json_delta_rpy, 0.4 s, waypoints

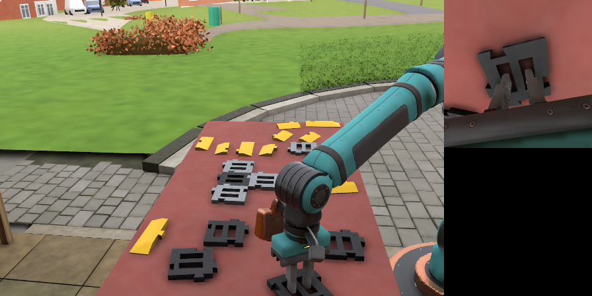R 529 569 823, 0 0 -100, 79 62 0, 25. Base. Camera 468 1278 1407, 27 -89 -37, -96 -28 -4

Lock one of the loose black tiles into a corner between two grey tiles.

{"arm": {"position": {"x": 0.5, "y": 0.1, "z": -8.3}, "rotation": {"roll": 0.1, "pitch": -0.1, "yaw": -0.1}}}
